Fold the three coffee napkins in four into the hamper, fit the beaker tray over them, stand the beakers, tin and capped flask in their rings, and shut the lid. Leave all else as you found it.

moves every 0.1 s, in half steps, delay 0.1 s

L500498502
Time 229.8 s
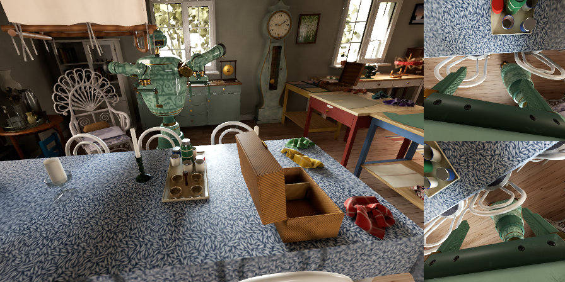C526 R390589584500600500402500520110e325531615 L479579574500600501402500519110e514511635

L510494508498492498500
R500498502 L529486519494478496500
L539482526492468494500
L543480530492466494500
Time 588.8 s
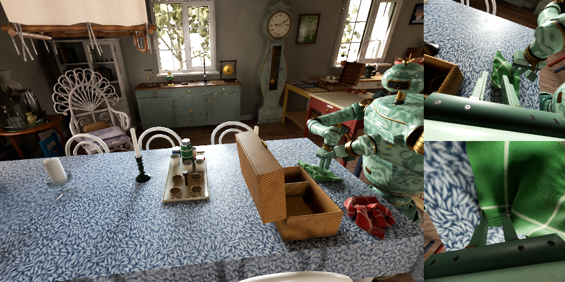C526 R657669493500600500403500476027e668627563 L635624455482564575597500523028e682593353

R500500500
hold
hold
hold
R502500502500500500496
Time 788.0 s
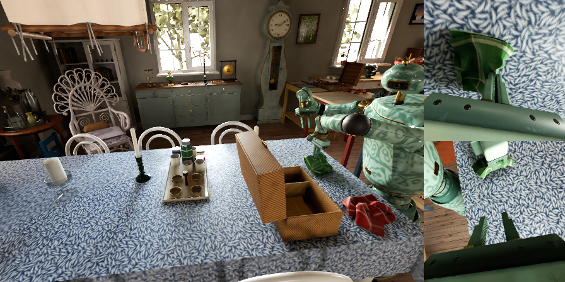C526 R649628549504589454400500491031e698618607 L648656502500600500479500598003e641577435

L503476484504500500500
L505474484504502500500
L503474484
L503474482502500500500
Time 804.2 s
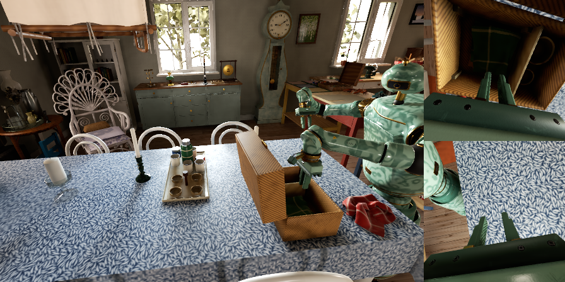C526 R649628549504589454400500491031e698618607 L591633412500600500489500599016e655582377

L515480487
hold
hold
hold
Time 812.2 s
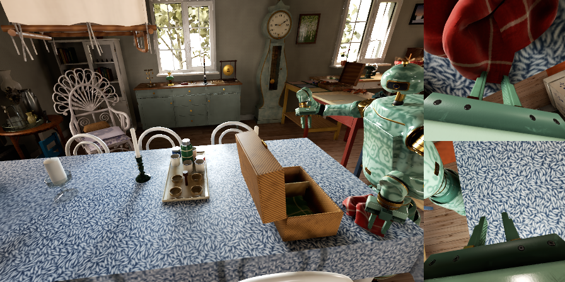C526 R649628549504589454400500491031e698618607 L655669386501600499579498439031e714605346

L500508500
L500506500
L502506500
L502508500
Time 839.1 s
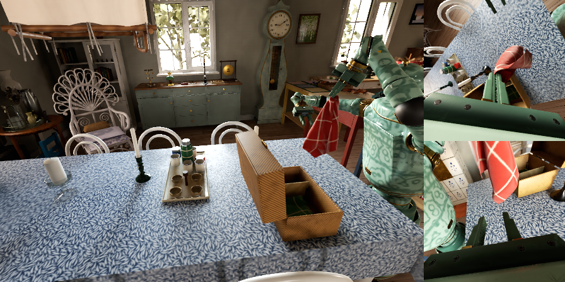C526 R639612527500547412400500500035e700603611 L631558472470591530565542437001e656552399

hold
hold
hold
hold
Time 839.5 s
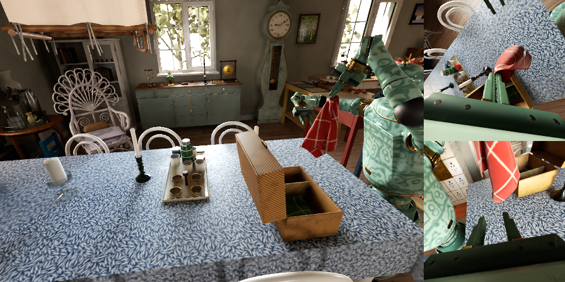C526 R639612527500547412400500500035e700603611 L631558472470591530565542437001e656552399

L502498500500502500500
hold
hold
hold
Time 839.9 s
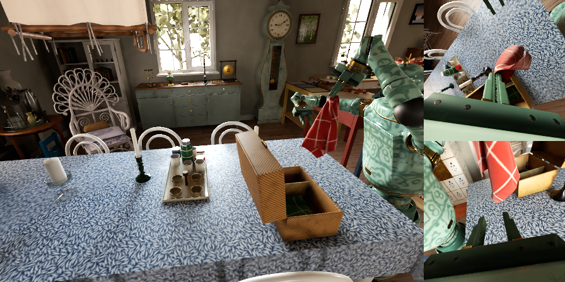C526 R639612527500547412400500500035e700603611 L631558472471591530564542436001e656552399

hold
hold
hold
hold
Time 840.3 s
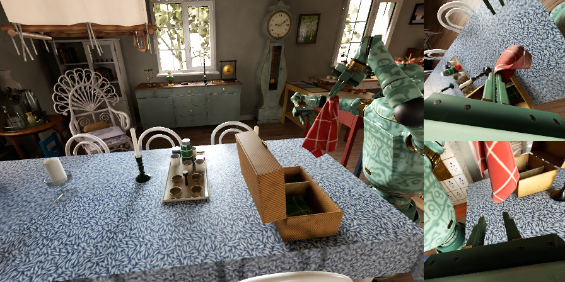C526 R639612527500547412400500500035e700603611 L631558472471591530564542436001e656552399

hold
hold
hold
hold
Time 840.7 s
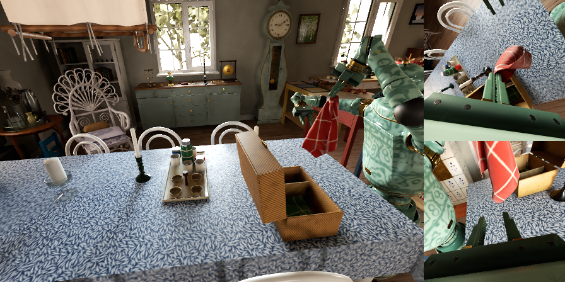C526 R639612527500547412400500500035e700603611 L631558472471591530564542436001e656552399

hold
hold
hold
hold
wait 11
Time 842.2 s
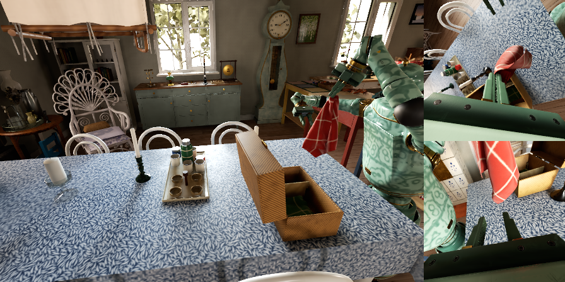C526 R639612527500547412400500500035e700603611 L631558472471591530564542436001e656552399

hold
hold
hold
hold
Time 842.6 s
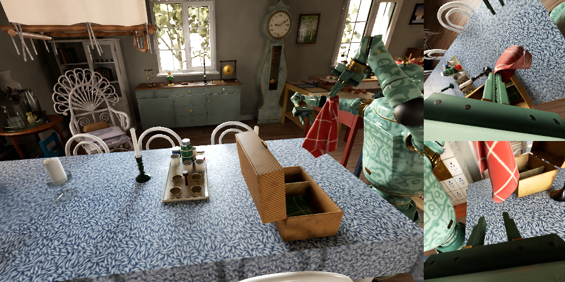C526 R639612527500547412400500500035e700603611 L631558472471591530564542436001e656552399

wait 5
R511498481500500500495
R522498463
R526498455
R526498457
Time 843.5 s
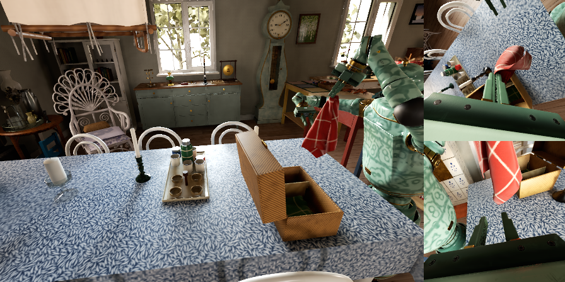C526 R642612522500547412400500500030e699603611 L631558472471591530564542436001e656552399

R526498457
R526498455e490494496
R526498455
R524498461
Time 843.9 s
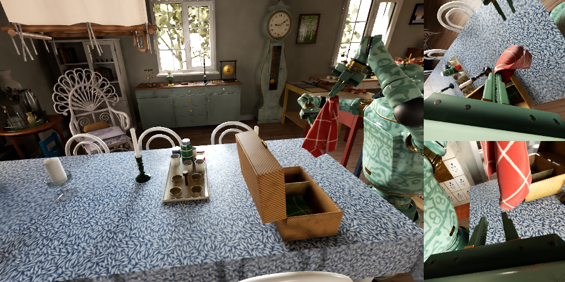C526 R647612513500547412400500500030e697603610 L631558472471591530564542436001e656552399

R515496475
hold
hold
hold
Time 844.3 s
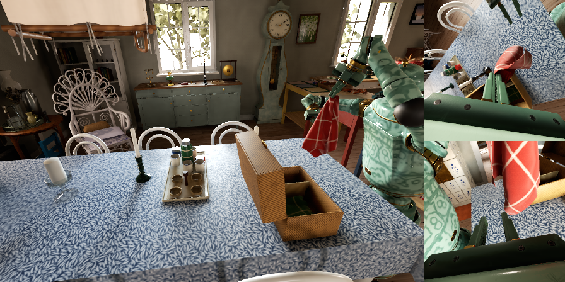C526 R649612508500547412400500500030e696602609 L631558472471591530564542436001e656552399

R502500500
hold
hold
hold
hold
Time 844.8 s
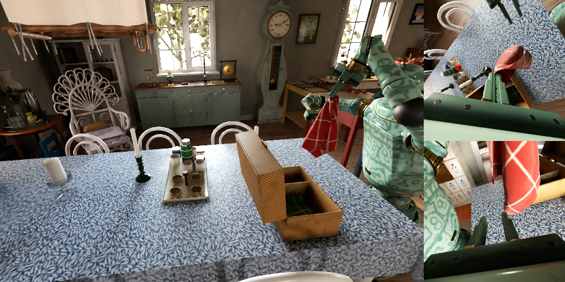C526 R650612508500547412400500500030e696602609 L631558472471591530564542436001e656552399

hold
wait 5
R501496480494502500492
R500492462490506500500
R498490454488508501500
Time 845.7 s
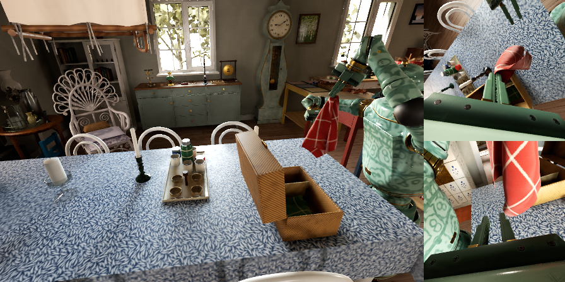C526 R650612505499545411400500501022e695603609 L631558472471591530564542436001e656552399

R498490454488506501500
R500492454488506501500
R500492458490506500500
R501494474494504500500
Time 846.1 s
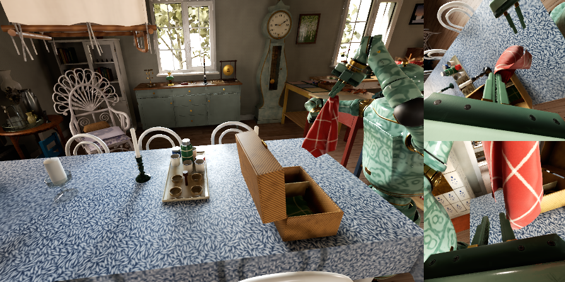C526 R649610494494536407400500506022e690606605 L631558472471591530564542436001e656552399

hold
hold
hold
hold
R499496480494504500500e492496492
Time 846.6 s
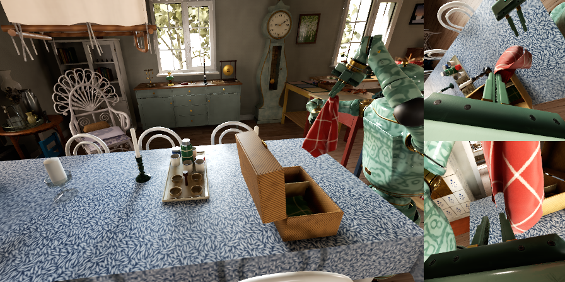C526 R649610493494536407400500507022e689606604 L631558472471591530564542436001e656552399

R498492462490506500500
R500490454490506500500
R500492458490506500500
R501494474492504500500
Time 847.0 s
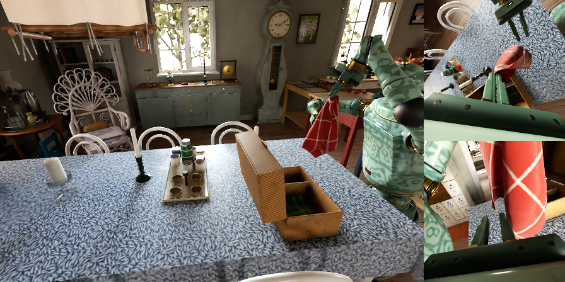C526 R648608487491530405400500510022e686605602 L631558472471591530564542436001e656552399

hold
hold
hold
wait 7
R499504488
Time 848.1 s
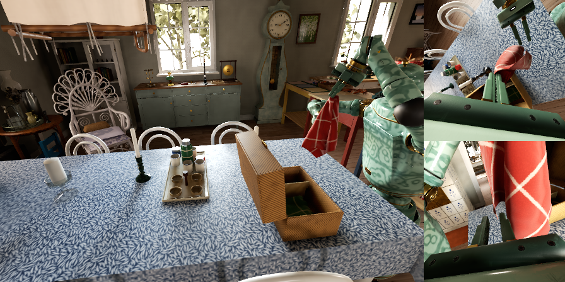C526 R648608483489527404401501512022e684606600 L631558472471591530564542436001e656552399

R499506476
R499508472
R499506472502500502500
R499506474
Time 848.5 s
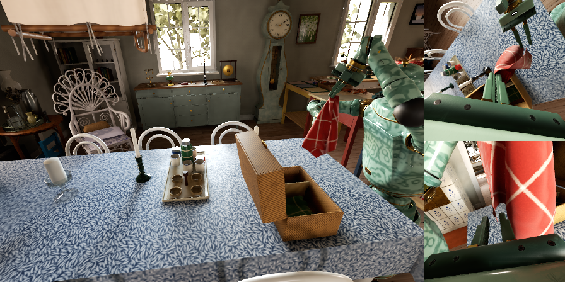C526 R647609479489527404401501512022e680605596 L631558472471591530564542436001e656552399

R499506472
R499506472e481488479
R499506476
R501504486
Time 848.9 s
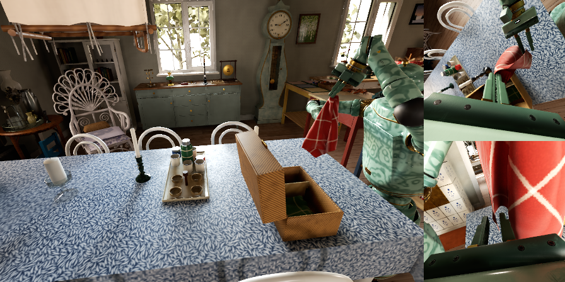C526 R647611473489528405401500512022e676603592 L631558472471591530564542436001e656552399

hold
R502498500
hold
hold
hold
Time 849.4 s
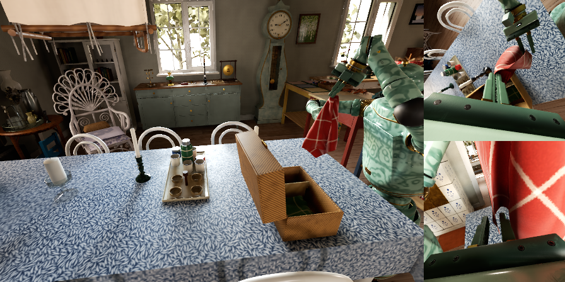C526 R647611471489528405401500512022e676603592 L631558472471591530564542436001e656552399

hold
R500500500500500500489
hold
R502498500
hold
